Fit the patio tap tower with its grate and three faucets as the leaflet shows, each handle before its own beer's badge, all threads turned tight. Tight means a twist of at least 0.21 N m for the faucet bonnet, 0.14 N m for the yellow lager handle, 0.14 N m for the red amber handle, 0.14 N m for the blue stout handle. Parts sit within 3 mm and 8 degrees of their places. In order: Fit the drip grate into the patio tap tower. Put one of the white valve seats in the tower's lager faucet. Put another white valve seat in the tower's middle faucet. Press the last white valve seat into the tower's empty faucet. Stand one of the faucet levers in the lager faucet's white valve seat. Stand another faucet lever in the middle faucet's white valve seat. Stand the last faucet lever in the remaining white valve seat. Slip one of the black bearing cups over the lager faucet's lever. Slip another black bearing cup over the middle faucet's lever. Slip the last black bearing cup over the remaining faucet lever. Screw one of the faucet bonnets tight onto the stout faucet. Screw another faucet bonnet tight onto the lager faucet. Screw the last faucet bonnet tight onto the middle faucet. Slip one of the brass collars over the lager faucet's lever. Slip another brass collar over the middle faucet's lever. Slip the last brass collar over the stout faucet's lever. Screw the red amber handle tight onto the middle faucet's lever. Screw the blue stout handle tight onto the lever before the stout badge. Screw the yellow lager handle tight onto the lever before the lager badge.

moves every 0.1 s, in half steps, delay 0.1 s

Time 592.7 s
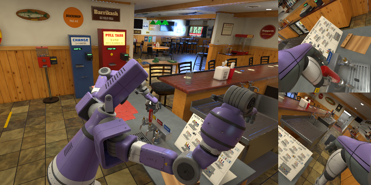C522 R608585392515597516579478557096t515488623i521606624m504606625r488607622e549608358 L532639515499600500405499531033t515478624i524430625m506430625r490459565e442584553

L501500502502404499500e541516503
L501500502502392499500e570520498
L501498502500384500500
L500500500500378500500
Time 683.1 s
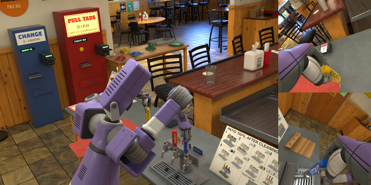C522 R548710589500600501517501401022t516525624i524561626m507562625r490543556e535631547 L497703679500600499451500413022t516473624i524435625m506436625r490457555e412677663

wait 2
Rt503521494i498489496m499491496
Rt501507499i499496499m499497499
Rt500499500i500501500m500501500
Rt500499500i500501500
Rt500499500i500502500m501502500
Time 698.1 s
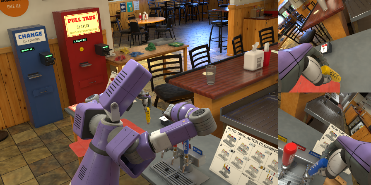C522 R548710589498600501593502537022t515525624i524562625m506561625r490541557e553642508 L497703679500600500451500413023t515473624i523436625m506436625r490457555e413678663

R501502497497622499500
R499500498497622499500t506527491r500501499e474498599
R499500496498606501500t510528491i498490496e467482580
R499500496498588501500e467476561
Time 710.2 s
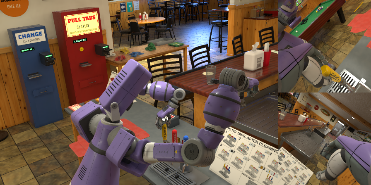C522 R600623514524593527568464564047t515516625i524577625m506577625r490540566e539647461 L520709628501600500594499534033t515477624i524430625m506429625r490460565e475651642

L502500499499374498500r500500501e436498548
L502500499499376498500
L502498499497376499500
L502498499497378499500
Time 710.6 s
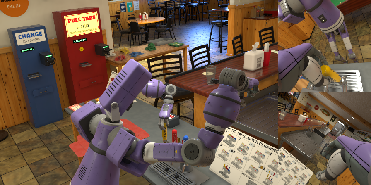C522 R600623514524593527568464564047t515516625i524577625m506577625r490540566e539648461 L520710628501600502534498594033t515477624i524430625m506429625r490460566e463651651

L503498501499374498500
L503498501499376498500e397472525
L501498502499380498500
L500498500499386496500e429440494
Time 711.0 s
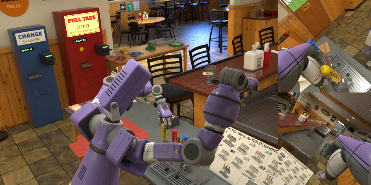C522 R600623514524593527568464564047t515516625i524577625m506577625r490540566e539647461 L521710628499600502450497587033t515477624i524430625m506429625r490460566e443649658

L500498500499402496500
L502498499499418496500e484414463
L502500499499428498500
L500498500500434500500e514414447
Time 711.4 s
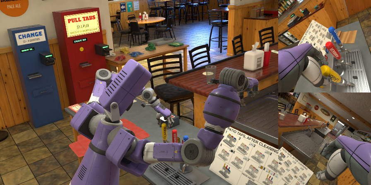C522 R600623514524593527568464564047t515516625i524577625m506577625r490540566e539647461 L521710628499600501407499537033t515477624i524430625m506429625r490460566e433635655

L497498499500440500500e512450465
L498500501500446500500e506484487
L499502503500448500500e506502500
L501500502500442500500e509524514
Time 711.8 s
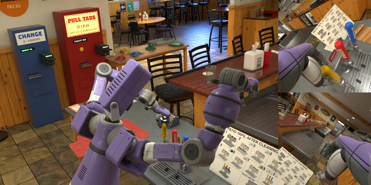C522 R600623514524593527568464564047t515516625i524577625m506577625r490540566e539647461 L521710628498600500400498497033t515477624i524430625m506429625r490460566e435623648

L502500499500418500500e525544524
L501500502500394500500e550558524
L501498502502382499500e581534497
L501498502502376499500
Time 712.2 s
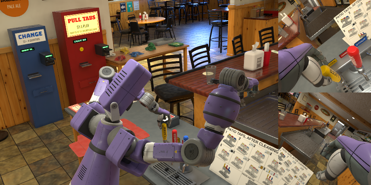C522 R600623514525593527568464564047t515516625i524577625m506577625r490540566e539647461 L521710629498600499420498439033t515477624i524430625m506429625r490460566e440631652

L499500498500376500500e602486445
L497502499501374502500
L497500499501376502500t501499500
L497500499501376502500e577506447
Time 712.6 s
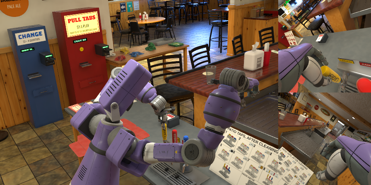C522 R600623514524593527568464564047t515516625i524577625m506577625r490540566e539648461 L521710629500600498484498401033t514478624i524430625m506429625r490460566e459631643

L497502497499376503500e566508451
L499500496499378503500
L499502496499392503500e537524479
L499502498501416502500e529492461
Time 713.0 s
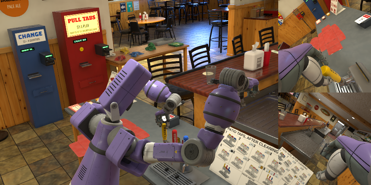C522 R600623514524593527568464564047t515516625i524577625m506577625r490540566e539647461 L520709628501600498573498432033t515477625i524430625m506429625r490460566e473634635

L499500498500452500500e519478462
hold
L500500500500498500500
L499502503500500500500
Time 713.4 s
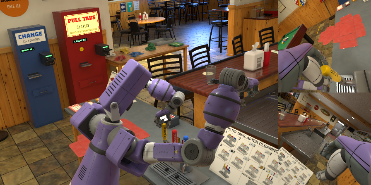C522 R600623514525593527568464564047t515516625i524577625m506577625r490540566e539647461 L520709628501600499590499456033t515477625i524430625m506429625r490460566e476632629

hold
Lt500497500i500502500m500502500
Lt500494500i500504500m500504500
Lt500499500
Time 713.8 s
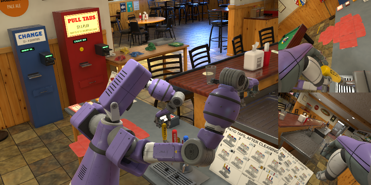C522 R600623514524593527568464564047t515516625i524577625m506577625r490540566e539647461 L520710628501600499590499456032t515477625i524430625m506430625r490460566e476632629

L500500500i500504500m500504500
Li500504500m500504500
Li500504500m500504500
Li500499500m500504500
Li500499500m500502500
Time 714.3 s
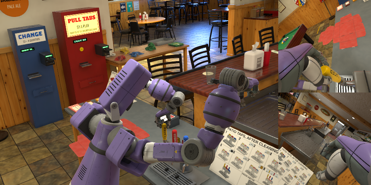C522 R600623514524593527568464564047t515516625i524577625m506577625r490540566e539647461 L520710628501600499590499456026t515477625i524436625m506436625r490460566e476632629

L502500499500508500500t501489498i499505499m500503499r500500499
L501500502500548500500t501481495i499509498m500506497r500500497
L501500502500592500500t501483496e473486519
L501500502500618500500t501482495i499509497m500508497r500500497e454498547
L501500502500624500500t501480494i498510497m500509496r500500497
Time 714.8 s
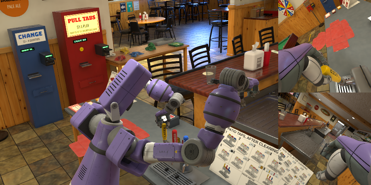C522 R600623514524593527568464564047t515516625i524577625m506577625r490540566e539647461 L520710628500600499572499430023t515474624i524436625m506437625r490460563e474630631

L503500503499626498500t501477493i498511496m500510496
L503500501500626500500t502475492i498512496m500511495r500500497
L503500501500622500500e414496553
L504500499500624500500r500499497e404524567
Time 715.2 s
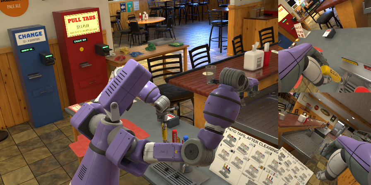C522 R600623514524593527568464564047t515516625i524577625m506577625r490540566e539647461 L520710629499600499492499400022t515474624i524437625m506437625r490460560e461630641

L504500499497624499500
L502500499497620499500
L501500497499614498500r500499499
L501500497500604500500e431530527
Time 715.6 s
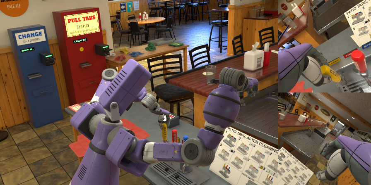C522 R600623514524593527568464564047t515516625i524577625m506577625r490540566e539647461 L521710629498600499419498441022t515474624i524437625m507437625r490459557e442636654

L501500497500594500500
L501500497499588498500m499511495r500499499
L501500497499582498500e485546518
Re500498500 L501500497500582500500e497570522
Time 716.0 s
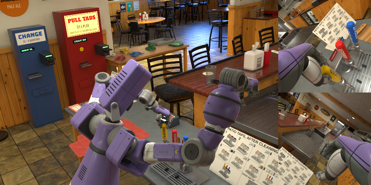C522 R600623514524593527568464564047t515516625i524577625m506577625r490540566e539648461 L521710628498600501400498505022t515474624i524437625m506437625r490458556e431642659

L501500497500586500500e513588521
L501500497500590500500
L499500498500602500500
L499500496500612500500
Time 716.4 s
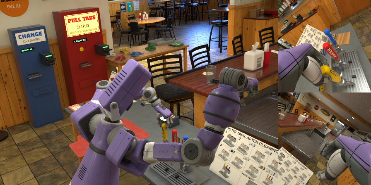C522 R600623514525593527568464564047t515516625i524577625m506577625r490540566e539647461 L521710628499600501421499561022t516474624i524437625m506437624r490457556e432657662

L499500496500622500500
L499500496501626502500e604516470
L497500497501626502500
L497500499503626501500e606500452
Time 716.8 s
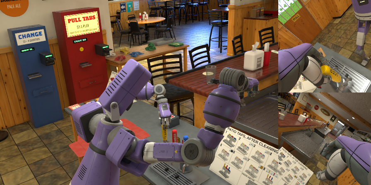C522 R600623514525593526568464564047t515516625i524577625m506577625r490540566e539647461 L521710628501600501490499599022t516474624i524436625m506437624r490457556e449663659

L497500499503626501500
L497500499503626501500e586466442
L497500499503626501500e571436441
L498500501504626501500e555424442
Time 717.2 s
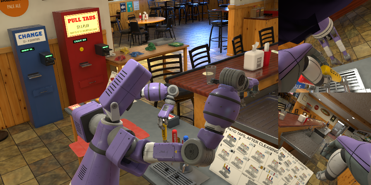C522 R600623514525593527568464564047t515516625i524577625m506577625r490540566e539647461 L520710628503600499570499572022t516474624i524436625m506438624r490457556e468662650

L499500503505614503500
L499498503505598503500t499475492m500510496e521460468
L499500503504566501500e510466480
L499498503504534501500
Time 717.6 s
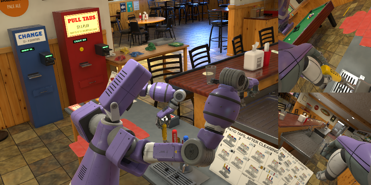C522 R600623514524593527568464564047t515516625i524577625m506577625r490540566e539647461 L520710628502600498600498501022t517474624i524436625m506438624r490457556e475651641

L500498500503510501500
hold
Lt500477492
Lt500489497i499506498m500505498
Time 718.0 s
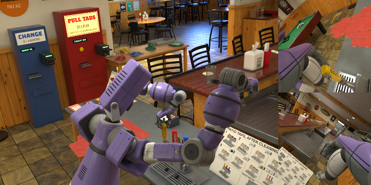C522 R600623514524593527568464564047t515516625i524577625m506577625r490540566e539647461 L520710628501600498599499486022t516474624i524436625m506437625r490457556e476648640

Lt501500500i500499500m500501500
Lt500501500m500499500
Lt500501500i500498500m500498500
Lt500501500i500498500m500498500
Lt500503500i500497500m500497500
Li500496500m500495500r500501504
Lt499501500r500502506
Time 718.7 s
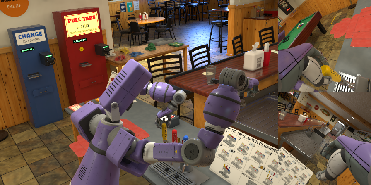C522 R600623514524593527568464564047t515516625i524577625m506577625r490540566e539647461 L520710628501600499599499486029t516477624i524433625m506434625r490457556e476648639

Lm500497500r500503507
Lr500501505
L500502500500470500500t500499500r500500504
L500502500500422500500e491512511
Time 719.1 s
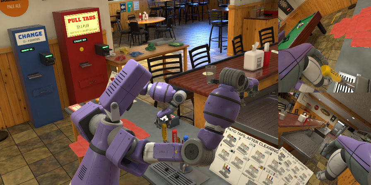C522 R600623514524593527568464564047t515516625i524577625m506577625r490540566e539647461 L520710628501600499599499486034t515478624i524430625m506430625r490460563e476648640

L500502500500388500500
L500500500500376500500e464506533
L499502498500376500500
L502498499499378498500
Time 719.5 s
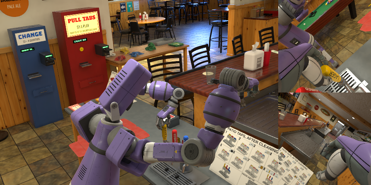C522 R600623514524593527568464564047t515516625i524577625m506577625r490540566e539647461 L520710628502600500591498541033t515477624i524430625m506429625r490460566e472651644

L502500499497376499500
L503498501497376499500
L501498502497374499500
L500498500499374498500
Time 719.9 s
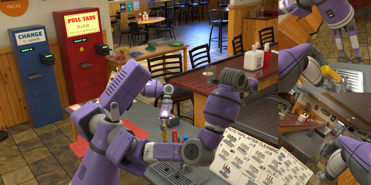C522 R600623514524593527568464564047t515516625i524577625m506577625r490540566e539647461 L521710628501600502517498598033t515477624i524430625m506429625r490460566e457651654

L500498500499376498500
L502498499499382498500
L502498499497392499500e439444493
L500498500499410496500
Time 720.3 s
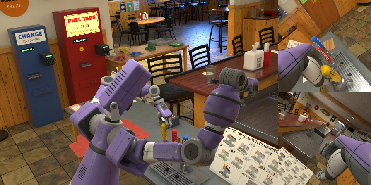C522 R600623514524593527568464564047t515516625i524577625m506577625r490540566e539647461 L521710628499600503436497577033t515477624i524430625m506429625r490460566e437647659

L500498500499418498500
L500498500499428498500e509398444
L500500500500434500500e519408443
L498500501500442500500e515444461
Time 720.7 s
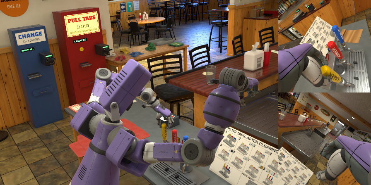C522 R600623514525593527568464564047t515516625i524577625m506577625r490540566e539647461 L521710628499600501404498528033t515478625i524430625m506429625r490460566e434630653

L499500498500444500500e508484487
L501500502500446500500e506508504
L501502502500432500500e514532518
L501500502500408500500e530552528
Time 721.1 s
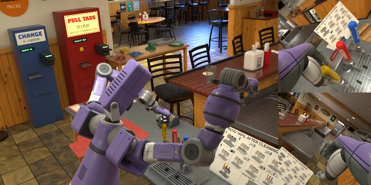C522 R600623514524593527568464564047t515516625i524577625m506577625r490540566e539648461 L521710628498600500401498489033t515478625i524430625m506429625r490460566e436624648

L501500502502386499500e563554517
L499498503500378500500
L500498500500378500500
L499500498501378502500
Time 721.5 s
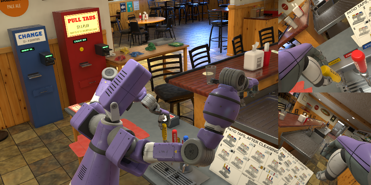C522 R600623514524593526568464564047t515516625i524577625m506577625r490540566e539647461 L521710629499600499434498425033t515478625i524430625m506429625r490460566e447633651

L497502499501376502500e595496443
L497502499501376502500
L497500497501374502500e575506446
L497502497499376503500
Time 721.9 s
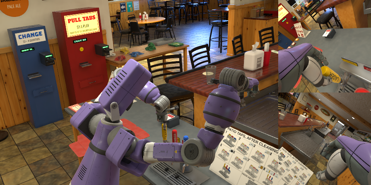C522 R600623514525593527568464564047t515516625i524577625m506577625r490540566e539647461 L520710629501600498515498401033t515478625i524430625m506429625r490460566e465632640

L497500497499382503500e547520470
L497502497499398503500e536508469
L499500498501428502500e525480456
L502500499500464500500
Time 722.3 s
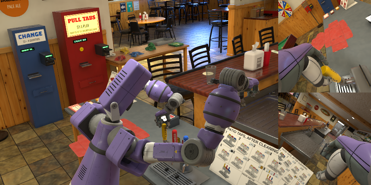C522 R600623514525593527568464564047t515516625i524577625m506577625r490540566e539647461 L520710628501600498582498442033t515478625i524430625m506429625r490460566e475635633

hold
hold
L498500501500500500500
hold
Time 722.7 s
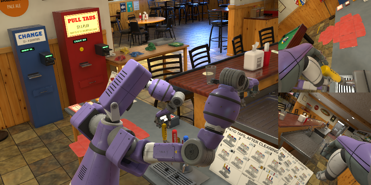C522 R600623514525593527568464564047t515516625i524577625m506577625r490540566e539647461 L520710628501600499590498456033t515478625i524430625m506429625r490460566e476632630

hold
Lt500494500i500505500m500505500
L500500500500502500500
Lt500498500i500505500m500505500
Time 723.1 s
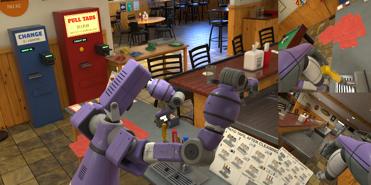C522 R600623514524593527568464564047t515516625i524577625m506577625r490540566e539647461 L520710628501600499590498456029t515476625i524432625m506432625r490460566e476632630

L500500500500500500500t500500499i500505500m500505500
Li500505500m500505500
Lt500494499i499502499m500501499
Lt501483496i498505498m500504497r500500498
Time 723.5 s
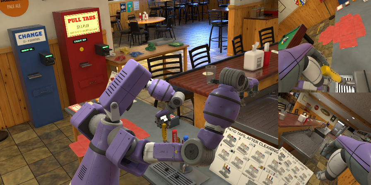C522 R600623514524593527568464564047t515516625i524577625m506577625r490540566e539647461 L520710628501600499590498456026t515477624i524436626m506436626r490460566e476632630

L502500499500508500500t502474493i498509497m499508496r500500497
L500502500500548500500t503473491i498512496m499511495
L499500503500592500500r500500497e473486519
L499500503500620500500i498513496r500500497e459496541
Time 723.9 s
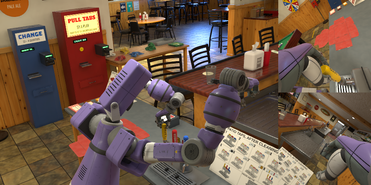C522 R600623514524593527568464564047t515516625i524577625m506577625r490540566e539647461 L520710628501600498578498438022t515473624i524436625m506436624r490460563e476632630

L501500504500622500500t502475492m500511496
L503500503500622500500r500500497
L503500501500622500500
L503500501499624498500e411498557
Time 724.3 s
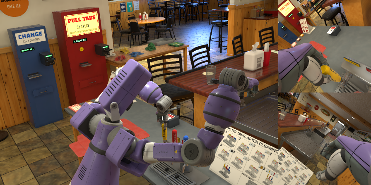C522 R600623514524593527568464564047t515516625i524577625m506577625r490540566e539647461 L520710628499600499503499400022t515473624i523436625m506436625r490460559e466630638

L503502501497624499500r500499498e401526570
L502502499499622498500
L502502499499624498500
L502502499499614498500r500499499
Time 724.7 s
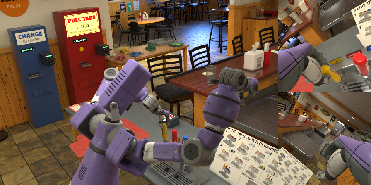C522 R600623514525593527568464564047t515516625i524577625m506577625r490540566e539647461 L521710628498600500426498433022t515473624i523436625m506436625r490459557e447633651

L502502499500602500500e428532530
L502502499500594500500
L504500499498586501500
L504500499497584499500e482552521
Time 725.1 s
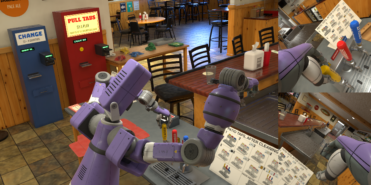C522 R600623514524593527568464564047t515516625i524577625m506577625r490540566e539647461 L521710628498600501400498498022t515473624i523436625m506436625r490458556e432640658

Re500502500 L503500497499582498500e494580525
L501502497500586500500e512598523
L501502497500590500500e528590514
L501502497498602501500t501474491m500510496r500499500
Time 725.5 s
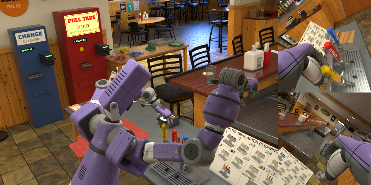C522 R600623514524593527568464564047t515516625i524577625m506577625r490540566e539648461 L521710628499600502416498554022t515474624i523436625m506437625r490458556e431654662

L499502498498614501500
L499502496499624503500
L499502496501624502500
L499502496501628502500e611502459
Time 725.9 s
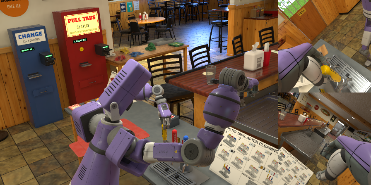C522 R600623514524593527568464564047t515516625i524577625m506577625r490540566e539647461 L521710628501600502468499595022t515473624i523436625m506437625r490457556e444665661

L497502497501626502500e606488452
L497502497501626502500
L497502499503628501500e587470444
L499502498503626501500e570432439
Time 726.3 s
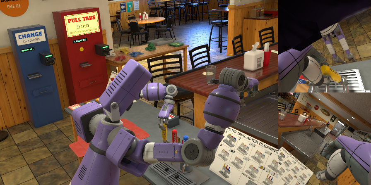C522 R600623514525593527568464564047t515516625i524577625m506577625r490540566e539648461 L520710628503600499561499579022t515473624i524436625m506437625r490457556e464664652

L497500499504628501500e555422442
L498500501503616503500e537438452
L498500501503598503500e519456468
L498500501503568503500t500475492
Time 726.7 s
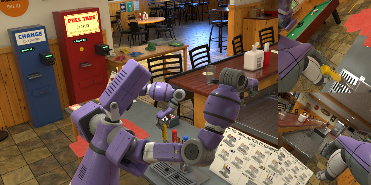C522 R600623514524593527568464564047t515516625i524577625m506577625r490540566e539647461 L520710628502600498600498508022t515473624i524436625m506437625r490457556e474652642

L498500501503534501500
hold
hold
Lt500482495i499509497m500507497
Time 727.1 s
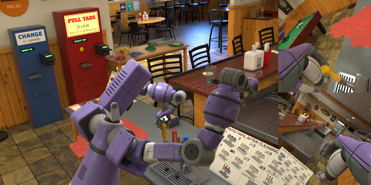C522 R600623514524593527568464564047t515516625i524577625m506577625r490540566e539647461 L520710628502600499599498486022t515473624i524436625m506437625r490457556e476649640

Lt500495499i500503499m500502499
Lt500501500i500499500m500499500
Lt500501500i500498500m500499500
Lt500501500i499498500m500498500
Lt500501500i500497500m500497500
Lt500503499i500495500m500495500r500501502
Lr500501505
